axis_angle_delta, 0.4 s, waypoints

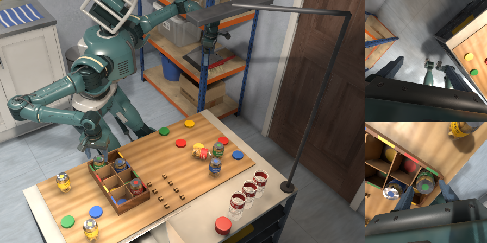R 188 -463 116, 1 0 -100, -99 -17 -1, 64. L 461 264 254, 0 0 -100, 0 -100 0, 110. Base. Camera 842 -1372 1292, -22 71 -67, 94 33 4

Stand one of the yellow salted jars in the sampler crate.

right position: -5.4 -7.6 3.1; rotation: 0.14 0.99 -0.04 0.1; gripper: 7.2
left position: 0.0 0.0 -0.1; rotation: 0.28 0.86 0.43 0.1
base: 0.0 0.0 0.0
